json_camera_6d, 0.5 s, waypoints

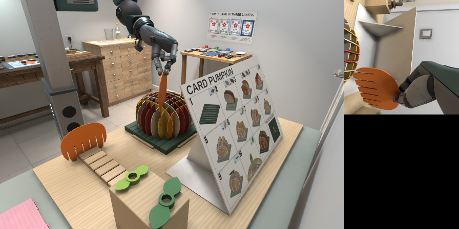R -23 -120 527, -2 94 -35, 99 -4 -15, 0, tips 15 40 125, 16 53 126, 7 44 66. Base. Camera 1246, 1 -88 -47
{"arm": {"position": [-0.023, -0.120, 0.527], "rotation": [0.153, 0.348, 0.925, 0.988, -0.037, -0.149], "gripper": 0.000, "thumb": [0.015, 0.040, 0.125], "index": [0.016, 0.053, 0.126], "middle": [0.007, 0.044, 0.066]}, "base": [0.000, 0.000, 0.000]}

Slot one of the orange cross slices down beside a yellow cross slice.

{"arm": {"position": [-0.023, -0.119, 0.527], "rotation": [0.154, 0.347, 0.925, 0.988, -0.036, -0.151], "gripper": 0.000, "thumb": [0.016, 0.047, 0.123], "index": [0.017, 0.046, 0.124], "middle": [0.006, 0.044, 0.066]}, "base": [-0.145, -0.015, 0.216]}
